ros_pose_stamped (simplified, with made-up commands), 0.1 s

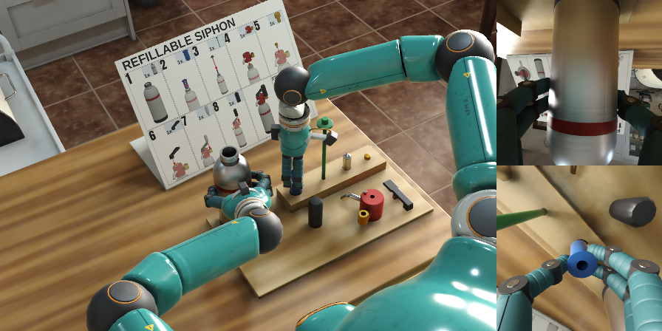R 484 -355 921, -1 0 -100, -50 87 0, 16, tips 0 -16 144, 12 17 146, -12 16 146. L 537 -232 959, 74 -51 -44, 56 83 -1, 64, tips 0 45 145, 12 -36 147, -12 -36 146. Base. Camera -118 390 1916, 50 -50 -71, -75 -66 -6
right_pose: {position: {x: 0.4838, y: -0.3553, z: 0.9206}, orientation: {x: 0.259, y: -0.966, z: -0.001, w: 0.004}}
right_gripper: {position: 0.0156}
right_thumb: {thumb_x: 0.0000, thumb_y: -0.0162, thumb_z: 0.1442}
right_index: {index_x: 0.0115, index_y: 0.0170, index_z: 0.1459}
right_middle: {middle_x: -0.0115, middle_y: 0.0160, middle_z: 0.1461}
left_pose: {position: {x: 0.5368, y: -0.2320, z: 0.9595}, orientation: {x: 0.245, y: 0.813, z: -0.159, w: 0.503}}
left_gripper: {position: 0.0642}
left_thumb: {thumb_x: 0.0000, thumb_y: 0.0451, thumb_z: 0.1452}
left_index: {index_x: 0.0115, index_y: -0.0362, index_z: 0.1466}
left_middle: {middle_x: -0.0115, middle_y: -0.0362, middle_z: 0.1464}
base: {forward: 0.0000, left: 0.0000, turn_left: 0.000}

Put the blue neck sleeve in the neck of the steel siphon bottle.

right_pose: {position: {x: 0.4838, y: -0.3553, z: 0.9346}, orientation: {x: 0.260, y: -0.966, z: -0.001, w: 0.004}}
right_gripper: {position: 0.0012}
right_thumb: {thumb_x: 0.0000, thumb_y: -0.0033, thumb_z: 0.1387}
right_index: {index_x: 0.0115, index_y: 0.0053, index_z: 0.1420}
right_middle: {middle_x: -0.0115, middle_y: 0.0055, middle_z: 0.1427}
left_pose: {position: {x: 0.5368, y: -0.2318, z: 0.9597}, orientation: {x: 0.245, y: 0.813, z: -0.159, w: 0.503}}
left_gripper: {position: 0.0497}
left_thumb: {thumb_x: 0.0000, thumb_y: 0.0074, thumb_z: 0.1363}
left_index: {index_x: 0.0115, index_y: -0.0044, index_z: 0.1376}
left_middle: {middle_x: -0.0115, middle_y: -0.0045, middle_z: 0.1375}
base: {forward: -0.0002, left: 0.0001, turn_left: 0.000}
